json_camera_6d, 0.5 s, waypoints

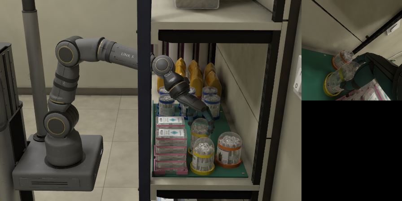R 149 85 1173, 15 95 26, 68 9 -73, 54, tips 12 7 105, 18 73 105, 3 74 105. Base. Camera 631, 0 -92 -40
{"arm": {"position": [0.149, 0.085, 1.173], "rotation": [0.716, -0.284, 0.638, 0.682, 0.089, -0.726], "gripper": 0.054, "thumb": [0.012, 0.007, 0.105], "index": [0.018, 0.073, 0.105], "middle": [0.003, 0.074, 0.105]}, "base": [0.000, 0.000, 0.000]}

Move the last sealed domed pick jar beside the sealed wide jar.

{"arm": {"position": [0.149, 0.092, 1.175], "rotation": [0.710, -0.298, 0.638, 0.688, 0.102, -0.718], "gripper": 0.040, "thumb": [0.013, 0.020, 0.104], "index": [0.018, 0.064, 0.105], "middle": [0.003, 0.069, 0.104]}, "base": [0.000, 0.000, 0.000]}
